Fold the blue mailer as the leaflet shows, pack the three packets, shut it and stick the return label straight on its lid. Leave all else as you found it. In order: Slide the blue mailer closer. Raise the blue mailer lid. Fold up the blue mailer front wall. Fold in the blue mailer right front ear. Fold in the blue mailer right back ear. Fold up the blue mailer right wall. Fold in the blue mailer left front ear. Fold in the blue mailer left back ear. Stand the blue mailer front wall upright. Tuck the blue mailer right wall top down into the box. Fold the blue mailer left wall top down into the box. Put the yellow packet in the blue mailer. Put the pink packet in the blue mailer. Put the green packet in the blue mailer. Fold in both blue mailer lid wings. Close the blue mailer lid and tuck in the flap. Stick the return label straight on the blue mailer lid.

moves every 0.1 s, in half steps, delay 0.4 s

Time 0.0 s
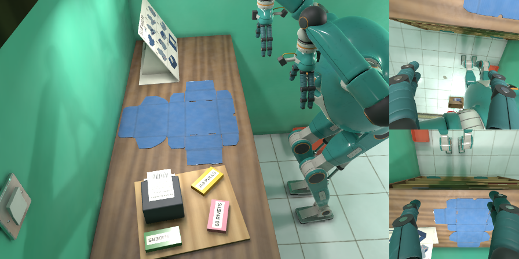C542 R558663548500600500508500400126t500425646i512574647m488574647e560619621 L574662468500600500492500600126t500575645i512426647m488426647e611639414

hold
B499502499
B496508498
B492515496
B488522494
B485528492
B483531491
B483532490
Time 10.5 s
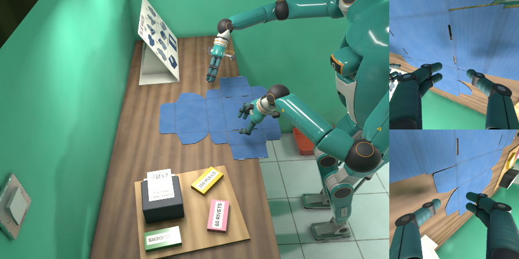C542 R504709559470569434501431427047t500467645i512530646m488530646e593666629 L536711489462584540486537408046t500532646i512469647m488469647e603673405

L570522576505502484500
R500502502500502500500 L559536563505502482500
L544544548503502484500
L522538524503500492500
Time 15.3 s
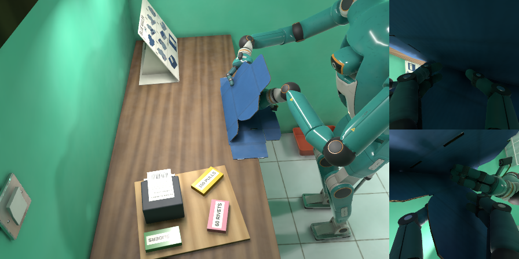C542 R534702541476524406589467469043t500471645i512530646m488530646e616696629 L537720525431557544467529410045t500531645i512469647m488469647e600693428

R427514510500518444500t500498500
R447514532503514462500
R471510560504508480500
R494504582 Lt500511502
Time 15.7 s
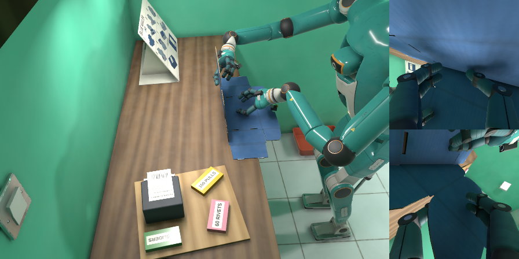C542 R515698540477528407554424464043t500470645i512530646m488530646e600686623 L537720525431557544467529410045t500532645i512469647m488469647e600693428

R513494591500502500500
R529488589e538490557 L500522496
R548484580498502496500e553490568 L502514498503500490500
R565484569497504492500e568494574 L500504498504498478500
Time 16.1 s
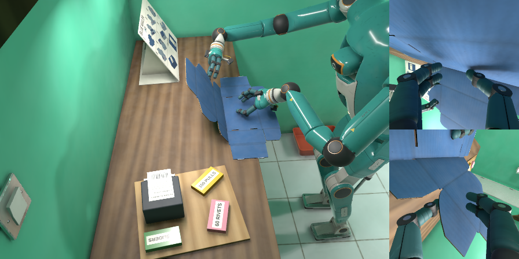C542 R506700549478535409530414459045t500469645i512530646m488530646e592679618 L537720525431557544467529410045t500531645i512469647m488469647e600693428

R584486553495506488500e584496575 L494492500508494452500t500509502
R599484536495506488500e596490574 L492482501514492431500
R613490517495506488500e605486570 L493480509516492421500t500505501
R623498498495506486500e609482563 L493484515516492421500t500502500
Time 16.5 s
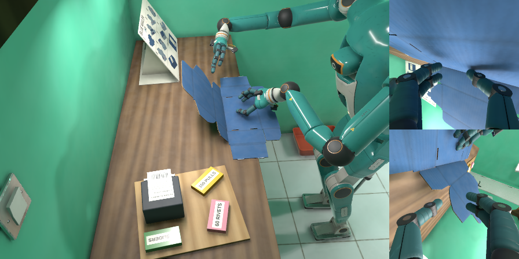C542 R514698568476535409528413459045t500469645i512530646m488530646e600677630 L538720525433559545467531411046t500533646i512469647m488469647e600693428

R626508478493506485500e608478551 L492494519516492421500t500499499
R623514464493506487500 L489504517516494423500t500494499
R610524453495506488500 L489516511514494429500t500493499
R594532447495506488500 L488524505513494433500t500494499
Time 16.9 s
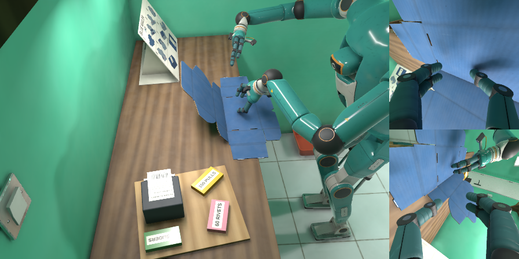C542 R537695575474534410517409461045t500469645i512530646m488530646e621675647 L537717527466581548493549413053t500539647i512469647m488469647e590682431

R583540440495506488500e540498507 L490526501510496451500t500497499
R575550434495506486500e520504502 L496530502504498476500
R558558430493506485500e500520494 L500528502501498492500t500503501
R540566431493506485500 Lt500506502
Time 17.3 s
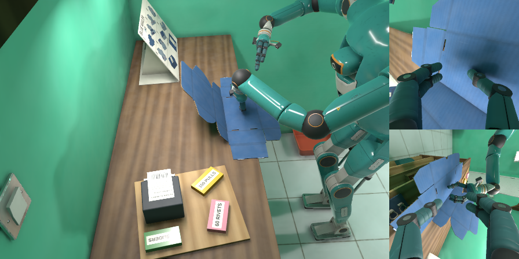C542 R562699567472534410505407464045t500469645i512530646m488530646e641670656 L535718530510582556526552419046t500533646i512469647m488469647e584678443

R513570435497506490500 Lt500509503
R490572443 Lt500511504
R461552439 Lt500512504
R433526431e401526456 Lt500513504
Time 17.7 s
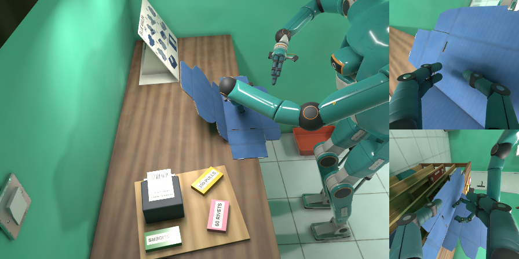C542 R577710552471532410494405468045t500469645i512530646m488530646e646672656 L535720530524577559537550421038t500524643i512469647m488469647e582676451

R442484447500500500500e406484474 Lt500514504
R474446478 Lt500515504
R486432499 Lt500516504
R478434502 Lt500517504
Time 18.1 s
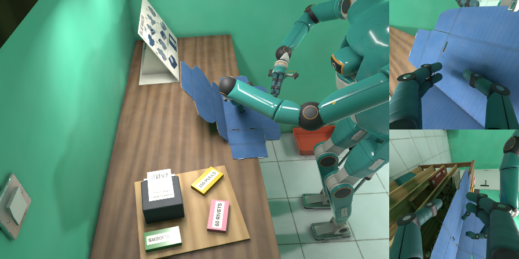C542 R573722538470532410490405469045t500469645i512530646m488530646e637683649 L535719530523577559537549421039t500525644i512469647m488469647e581676452

R462440501 Lt500518504
R450450500t500506499 Lt500519503
R440466501t500508499 Lt500520503
R434480501t500509498 Lt500520503
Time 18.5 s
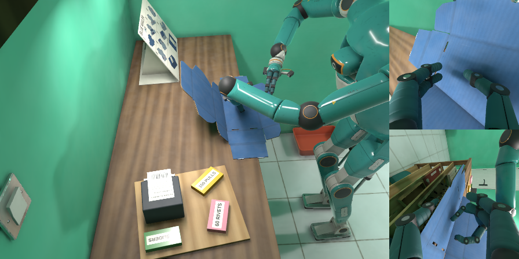C542 R566712533471532410490405469049t500464646i512530646m488530646e622675647 L534719530523577559537549421040t500526644i512469647m488469647e581676452

R434494501t500510498 L504526500t500521503
R438506501e476520476 Lt500522502
R452514500t500506499e481518480 Lt500522502
R468514499t500502500
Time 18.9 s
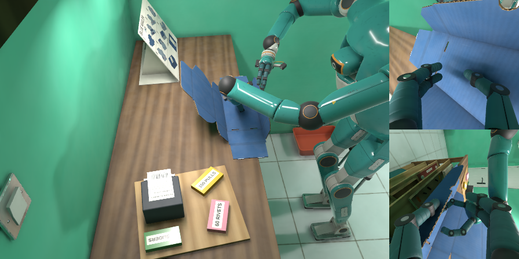C542 R556703532471533410489405469050t500464646i512530646m488530646e616671646 L534719530523577559537550421041t500527645i512469647m488469647e581676452

R502504502t500500501 Lt500522502
R538490503t500498501
R564494503t500496501 Lt500522502
R570506504t500495501
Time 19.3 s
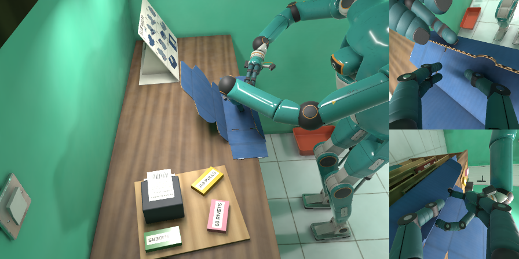C542 R546704532471532410490405469040t500474644i512530646m488530646e612675641 L534719530523577560537550421042t500528645i512469647m488469647e581676452

R566520503t500494501
R556528502t500495501e521488516
R537532519506490498500t500498500 L507512483495504510500
R515530543510478497500 L509490463490510523500
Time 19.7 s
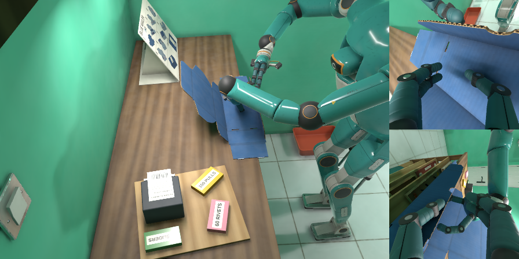C542 R555703532470532410490405469041t500473645i512530646m488530646e614672644 L534719530523577560537550421043t500529645i512469647m488469647e581676452

R501526564512470497500 L505486434488514531500t500521501
R492520576512468497500 L503494416489514533500t500513500
R486514577514468497500 L502516418489514533500t500504500
R482508571514470497500 L503538434489516533500t500498500
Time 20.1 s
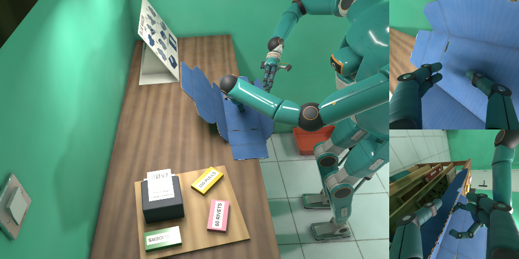C542 R565709536475535410491407466045t500468645i512530646m488530646e620671648 L535718529521579557532550420047t500533646i512469647m488469647e581676450

R486506547510478499500 L503540458490512523500t500498500
R493506517 L502532480t500503500
Lt500507501
hold
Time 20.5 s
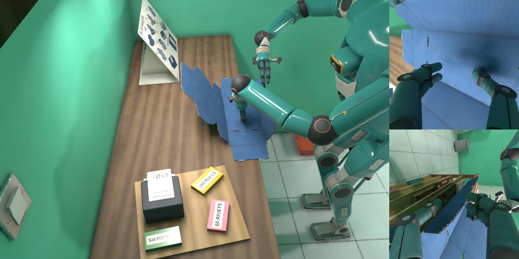C542 R564713552496544410499410456045t500468645i512530646m488530646e625674649 L535717513506587550511549413055t500541646i512469647m488469647e585676435

R498500500 Lt500511503
hold
R496502500 Lt500512503
R496502502 Lt500513503
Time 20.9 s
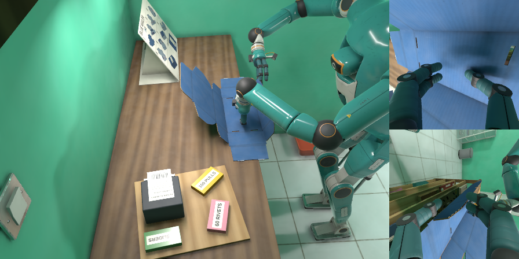C542 R563714556503547412502412453045t500468645i512530646m488530646e623673649 L536719509502588547504547412042t500528644i512469647m488469647e588677430

R496502502 Lt500514503
hold
Lt500515504
hold
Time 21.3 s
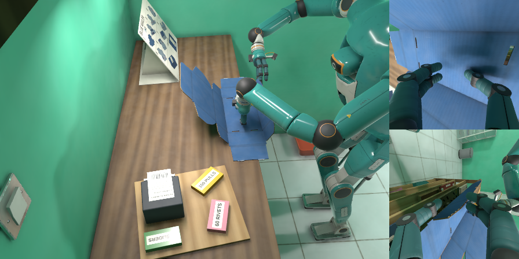C542 R563713556503547412502412453045t500468645i512530646m488530646e623673649 L536719509502588547504547412041t500528644i512469647m488469647e588677430

R488496497
R463480491e471492488 Lt500515503
R441468483e454492478
R436466477500502498500e448496474 Lt500516502
R444474468e452502470 L498522496
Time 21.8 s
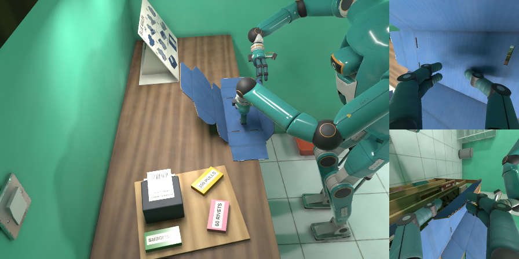C542 R562713556503547412502412453045t500468645i512530646m488530646e622673649 L536719509502588547504547412042t500528645i512469647m488469647e588676430

R457480454e454504468 Lt500516502
R468484445e460504469 Lt500517502
R485496441t500502500e468508471
R499500440500500502500e478508478 Lt500517502
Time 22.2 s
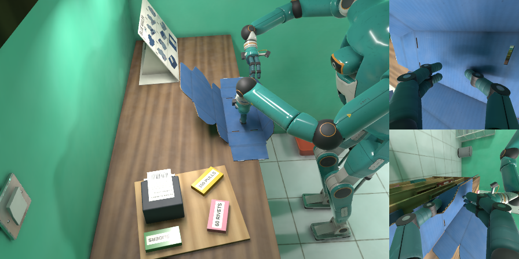C542 R552708553502547412501412453046t500468645i512530646m488530646e614672644 L536719509501588547504547412042t500529645i512469647m488469647e588676430

R515508443e487510485
R520512455e495510492 Lt500517502
R512508475e500504496
R503504492e502502500
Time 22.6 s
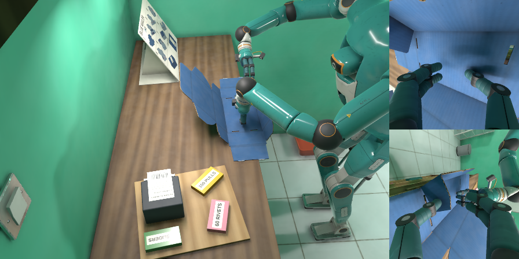C542 R546704542502547412501412453046t500467645i512530646m488530646e605673638 L535719509501588547504547412043t500529645i512469647m488469647e588676430

Re502500500 Lt500518502
hold
Rt500500501
hold
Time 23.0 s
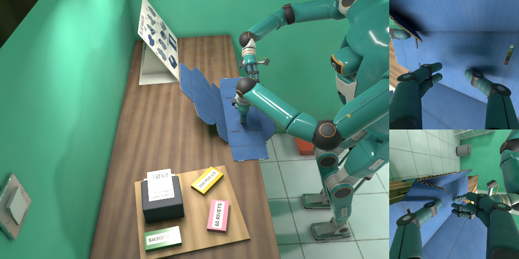C542 R550706533502547412502412453045t500469645i512530646m488530646e603675635 L535719509501588547504547412043t500529645i512469647m488469647e588676430

hold
hold
R493500509t500499500 Lt500518502
R481492539
